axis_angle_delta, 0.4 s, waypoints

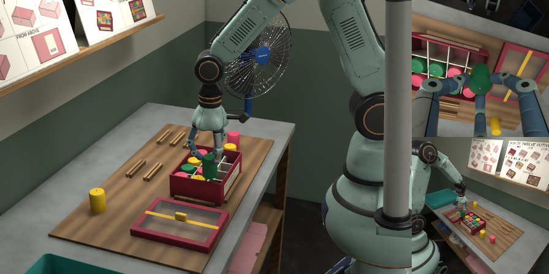R 375 87 158, 0 0 -100, 26 96 0, 36, tips 0 -27 146, 22 13 146, -23 13 146. Base. Camera -11 1183 776, 31 -85 -44, -94 -34 0

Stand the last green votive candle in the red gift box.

position: -1.2 -1.3 0.0; rotation: -0.45 0.16 0.88 1.1; gripper: 2.2; thumb: 0.0 1.2 -0.5; index: -1.6 -0.9 -0.8; middle: 1.6 -0.9 -0.7
base: 0.0 0.0 0.0
